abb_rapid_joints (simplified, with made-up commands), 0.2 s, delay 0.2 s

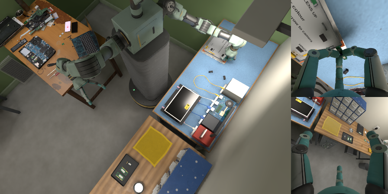R joints 140 29 72 133 27 133 49, 204 -514 452, 78 4 -63, 11 -99 8, 142, tips 0 -82 147, 71 41 147, -71 41 147. L joints 32 38 -6 63 80 -124 -132, 481 510 55, -5 -2 -100, 96 29 -5, 7, tips 0 17 133, 7 -5 133, -7 -5 133. Torso joints 485. Base. Camera 723 -403 1379, -31 12 -94, 64 76 -11
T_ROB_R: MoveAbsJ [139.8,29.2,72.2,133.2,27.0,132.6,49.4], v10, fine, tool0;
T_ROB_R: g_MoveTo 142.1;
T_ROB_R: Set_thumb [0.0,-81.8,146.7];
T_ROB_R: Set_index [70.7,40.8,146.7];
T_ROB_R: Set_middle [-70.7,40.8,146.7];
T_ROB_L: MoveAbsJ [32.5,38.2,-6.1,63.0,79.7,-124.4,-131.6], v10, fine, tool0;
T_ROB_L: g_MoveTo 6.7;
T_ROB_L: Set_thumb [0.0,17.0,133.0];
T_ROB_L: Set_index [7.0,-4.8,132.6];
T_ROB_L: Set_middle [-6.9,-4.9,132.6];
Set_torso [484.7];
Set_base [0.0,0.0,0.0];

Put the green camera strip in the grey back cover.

T_ROB_L: MoveAbsJ [33.0,38.4,-6.7,60.8,78.7,-122.3,-137.7], v50, fine, tool0;
T_ROB_L: g_MoveTo 0.0;
T_ROB_L: Set_thumb [0.0,13.4,131.1];
T_ROB_L: Set_index [3.2,-1.4,129.6];
T_ROB_L: Set_middle [-3.1,-1.5,129.5];
